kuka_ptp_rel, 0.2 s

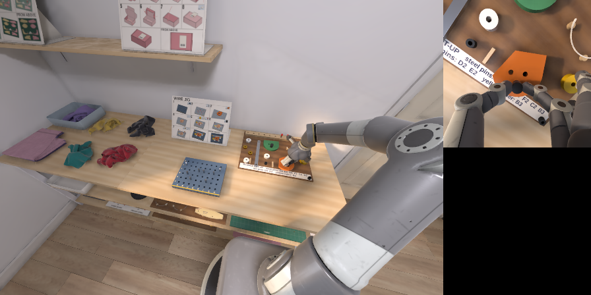R joints 44 36 40 105 -39 46 51, 625 -102 66, 17 6 -98, 57 -82 4, 14, tips 0 -20 175, 30 108 170, 0 18 177, -30 110 169. Torso joints 648. Base. Camera 19 173 758, 67 15 -72, 21 -98 0

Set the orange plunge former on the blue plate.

PTP_REL {A1 -2.51, A2 -3.73, A3 0.20, A4 3.18, A5 1.80, A6 -0.70, A7 5.06}
GRIP(0.2)
SET_index({index_x 0.0, index_y -4.8, index_z 2.0})
SET_ring({ring_x 0.0, ring_y -4.9, ring_z 3.6})
